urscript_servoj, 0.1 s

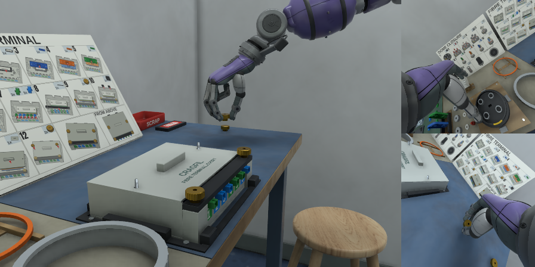R joints 37 70 -45 94 82 -36 -20, 444 -350 81, 0 0 -100, 86 52 0, 15, tips 15 33 124, 23 61 125, 6 64 125, -10 42 56. L joints 64 91 -57 125 62 -55 43, 411 353 255, 0 0 -100, -100 0 0, 96, tips 15 12 123, 21 -106 124, 4 -106 125, -13 -107 122. Torso joints 511. Base. Camera 156 400 245, 41 -88 -25, -91 -42 -1
servoj([0.6511, 1.2214, -0.7909, 1.6382, 1.4294, -0.6264, -0.3543]) # right
rq_move(216) # right
set_thumb([0.015, 0.033, 0.124]) # right
set_index([0.023, 0.061, 0.125]) # right
set_middle([0.006, 0.064, 0.125]) # right
set_ring([-0.010, 0.042, 0.056]) # right
servoj([1.1178, 1.5833, -0.9990, 2.1761, 1.0753, -0.9519, 0.7578]) # left
rq_move(0) # left
set_thumb([0.015, 0.012, 0.123]) # left
set_index([0.021, -0.106, 0.124]) # left
set_middle([0.004, -0.106, 0.125]) # left
set_ring([-0.013, -0.107, 0.122]) # left
set_torso([0.511])
set_base([0.000, 0.000, 0.0000])

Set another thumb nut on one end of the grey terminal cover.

servoj([0.6820, 1.1855, -0.7840, 1.6129, 1.5583, -0.7121, -0.6013]) # right
rq_move(255) # right
set_thumb([0.016, 0.043, 0.121]) # right
set_index([0.023, 0.057, 0.124]) # right
set_middle([0.006, 0.058, 0.123]) # right
